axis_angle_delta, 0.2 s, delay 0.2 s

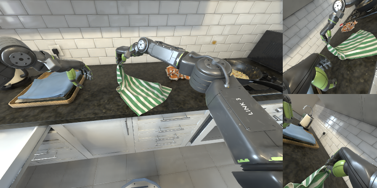R 704 78 1083, 29 34 -89, 57 69 45, 0, tips 14 42 124, 22 52 126, 4 46 124, -12 47 122, -28 49 110. L 517 223 1084, 15 -9 -98, -85 49 -18, 42, tips 15 -18 124, 21 -75 126, 4 -75 126, -13 -76 122, -28 -78 110. Base. Head -5 42. Camera 107 -5 1357, 74 -7 -67, -9 -100 0

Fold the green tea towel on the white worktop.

right position: 0.4 1.1 -4.6; rotation: -0.98 0.19 0.02 0.6; thumb: 0.5 3.4 -1.9; index: -0.3 -2.4 -1.1; middle: 0.0 -0.7 -0.4; ring: 0.0 0.1 0.0; little: 0.0 0.0 0.0
left position: 0.0 0.0 0.0; rotation: 0.99 0.14 -0.03 0.1; gripper: 4.2; thumb: 0.0 0.0 0.0; index: 0.0 0.0 0.0; middle: 0.0 0.0 0.0; ring: 0.0 0.0 0.0
base: 0.0 0.0 0.0
head: -0.2 0.1
